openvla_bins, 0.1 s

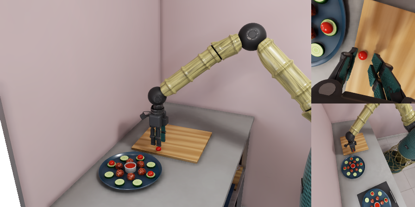R 13 176 1543, 2 91 40, 43 -37 82, 37. Base. Camera 1659, -1 -91 -41

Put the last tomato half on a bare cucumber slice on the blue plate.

128 134 130 128 128 128 84 128 128 128
